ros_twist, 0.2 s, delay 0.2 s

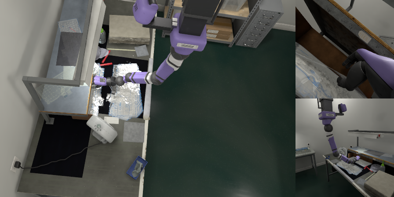R 552 -17 46, 77 14 -62, 61 14 78, 39, tips 15 20 122, 21 75 123, 4 74 123, -12 74 119, -27 76 107. Camera 263 925 1783, -8 -46 -88, -99 -7 13

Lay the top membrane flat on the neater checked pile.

twist: {linear: {x: -0.119, y: 0.005, z: 0.005}, angular: {x: 0.06, y: 0.04, z: -0.14}}
gripper: {position: 0.039}
thumb: {thumb_x: 0.000, thumb_y: 0.000, thumb_z: 0.000}
index: {index_x: 0.000, index_y: 0.000, index_z: 0.000}
middle: {middle_x: 0.000, middle_y: 0.000, middle_z: 0.000}
ring: {ring_x: 0.000, ring_y: 0.000, ring_z: 0.000}
little: {little_x: 0.000, little_y: 0.000, little_z: 0.000}
